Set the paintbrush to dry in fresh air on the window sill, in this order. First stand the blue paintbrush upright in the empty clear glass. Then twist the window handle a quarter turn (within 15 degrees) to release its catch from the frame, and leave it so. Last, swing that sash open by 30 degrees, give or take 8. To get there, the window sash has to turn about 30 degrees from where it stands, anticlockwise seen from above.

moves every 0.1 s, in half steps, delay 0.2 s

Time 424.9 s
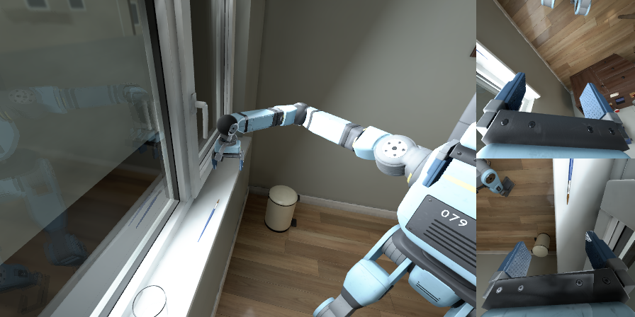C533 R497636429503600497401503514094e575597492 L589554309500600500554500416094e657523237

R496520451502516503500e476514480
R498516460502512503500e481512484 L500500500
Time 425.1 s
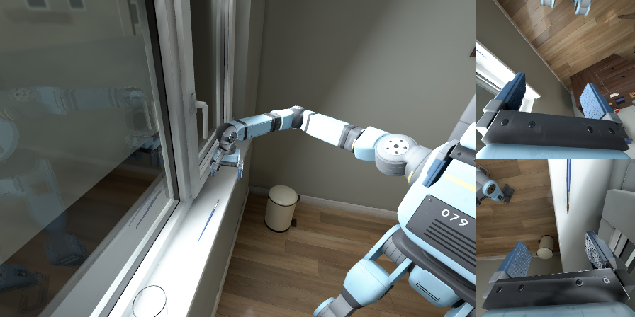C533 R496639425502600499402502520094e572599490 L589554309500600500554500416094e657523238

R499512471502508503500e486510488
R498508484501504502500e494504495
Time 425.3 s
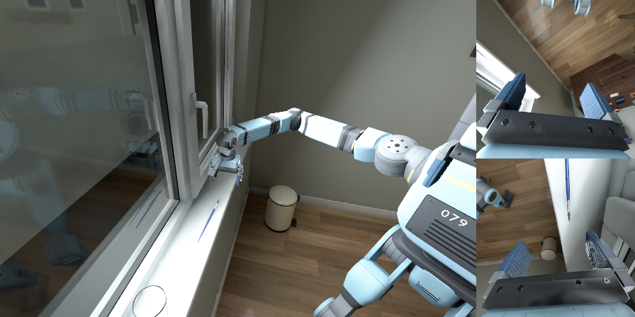C533 R496640420501600500403501525094e569601488 L589554309500600500554500416094e657523238

R500502493
hold
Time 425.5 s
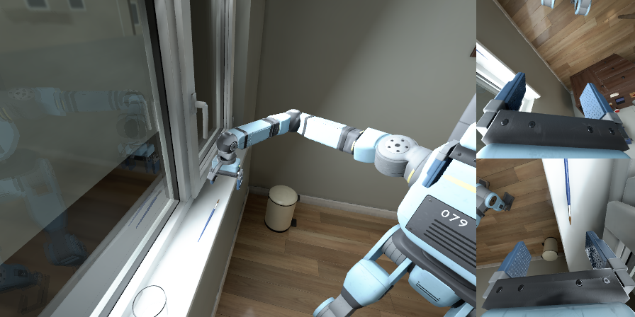C533 R496641418500600500404500527094e568601487 L589554309500600500554500416094e657523238

R500500500
hold
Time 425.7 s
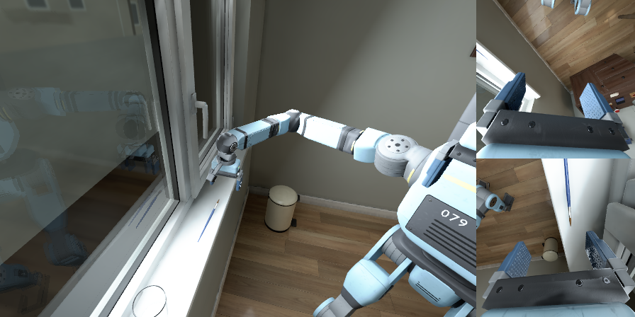C533 R496641418500600500404500527094e568601487 L589554309500600500554500416094e657523238

R500500500500500500460
R496504495500500500460
R492508489500500500460
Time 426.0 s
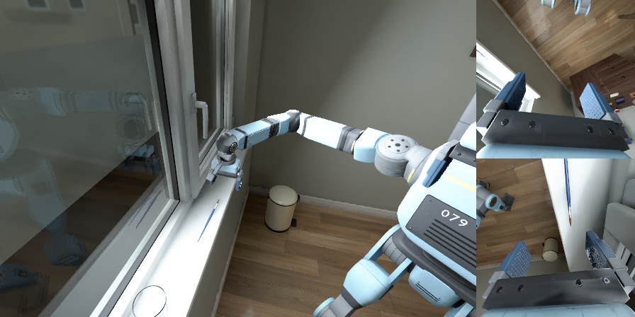C533 R496641418500600500404500527094e568601487 L589554309500600500554500416094e657523238

R482514476500500500460
R471524460500502500467
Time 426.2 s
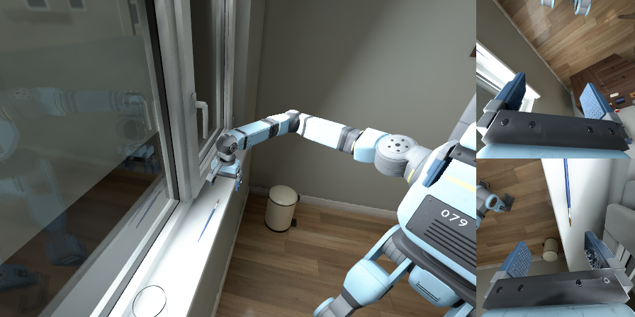C533 R494642416500600500404500527058e567602485 L589554310500600500554500416094e657523238

R460530448
R452534441
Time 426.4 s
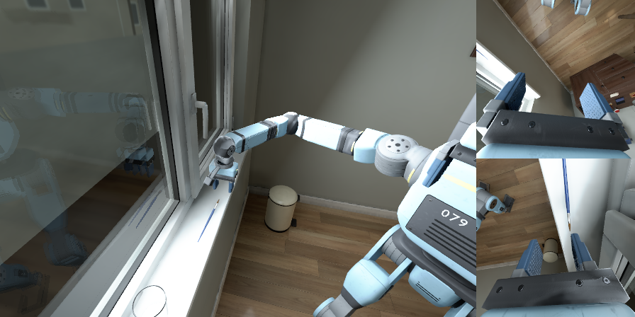C533 R491645411500600500404500528036e563605482 L589554310500600500554500416094e657523238

R450534442
R452530448
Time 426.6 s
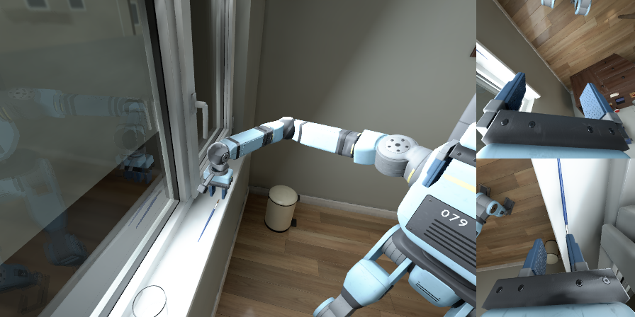C533 R487648405501600500404501528036e558609475 L589554310500600500554500416094e657523238

R463522463
R476514478e484506475
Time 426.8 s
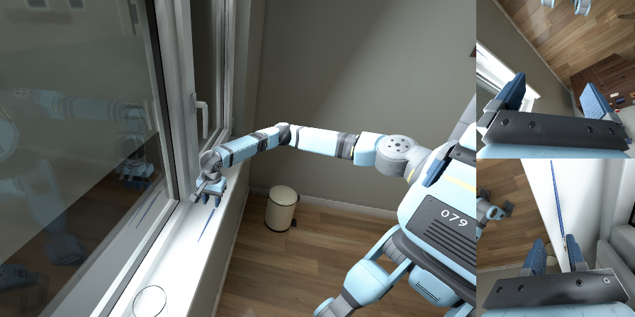C533 R481652399501600500404501528036e554613468 L589554309500600500554500416094e657523238

R487506489e491498487
hold
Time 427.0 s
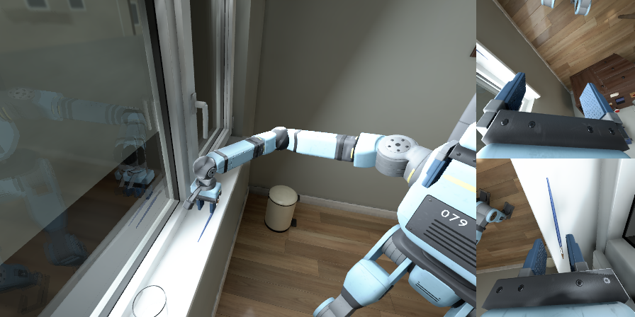C533 R479654397501600500404501528036e551613465 L589554309500600500554500416094e657523238

hold
R500500500
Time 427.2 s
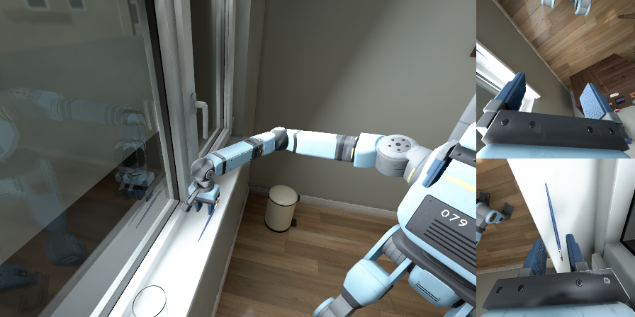C533 R478654396500600500404500528036e551613464 L589554309500600500554500416094e657523238

hold
R502504506
R505510514
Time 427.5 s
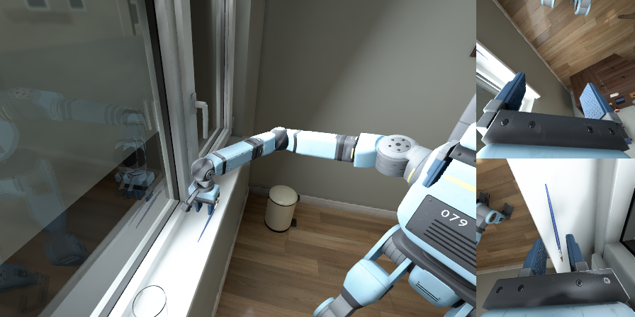C533 R478654396500600500404500528036e551613464 L589554309500600500554500416094e657523238

R510524527
R516542543
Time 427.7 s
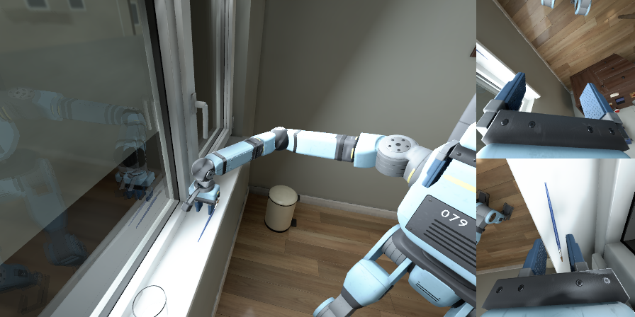C533 R479655397500600500404500528036e552613466 L589554309500600500554500416094e657523238

R519556546
R515562538
